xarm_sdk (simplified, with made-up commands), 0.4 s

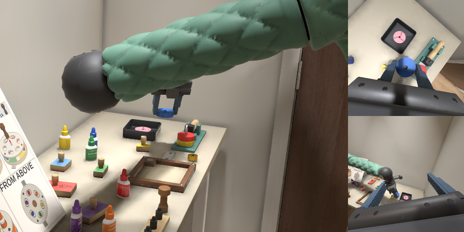R 656 -156 407, 65 76 -7, 72 -59 37, 110. L 789 60 112, 36 -20 -91, -49 -87 0, 49. Base. Camera -376 1158 580, 69 -67 -29, -68 -73 7
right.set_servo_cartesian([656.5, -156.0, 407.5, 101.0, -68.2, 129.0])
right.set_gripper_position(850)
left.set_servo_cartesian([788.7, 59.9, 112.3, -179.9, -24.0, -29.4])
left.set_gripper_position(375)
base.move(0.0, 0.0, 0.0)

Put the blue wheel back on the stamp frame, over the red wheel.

right.set_servo_cartesian([656.1, -156.8, 407.5, 100.9, -68.1, 129.1])
left.set_servo_cartesian([746.9, 10.4, 97.2, -179.9, -24.0, -30.7])
left.set_gripper_position(291)
base.move(0.0, 0.1, 0.0)
